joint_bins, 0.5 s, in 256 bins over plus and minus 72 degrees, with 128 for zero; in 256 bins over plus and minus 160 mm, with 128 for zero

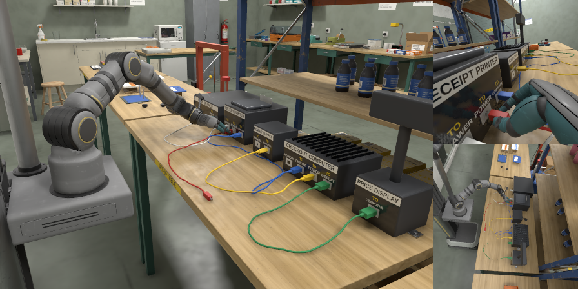R joints -43 55 -7 74 112 -66 7, 606 192 40, 81 -5 -59, -1 -100 6, 2, tips 13 29 104, 13 49 105, 5 38 53. Torso joints 513. Base. Camera 23 -892 444, 42 84 -35, 90 -45 0

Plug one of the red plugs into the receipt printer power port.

128 129 128 127 128 128 127 0 129 136 124 130 121 124 128 128 128 128 128 128 128
